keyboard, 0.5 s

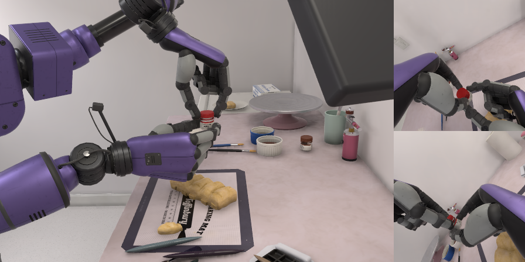R 3 328 997, 56 -3 83, 83 4 -56, 16, tips 27 54 218, 26 113 219, 11 79 109, -17 75 98, -39 73 89. L 9 285 1007, 0 100 1, -98 0 -19, 14, tips 26 -54 217, 26 -113 219, 11 -76 120, -17 -71 108, -37 -70 97. Camera 506, -2 32 95, 100 6 0

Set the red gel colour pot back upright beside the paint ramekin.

R> x15 L> e27 x14 middle 0 -2 -7 ring -1 -2 -6 little -2 -2 -7
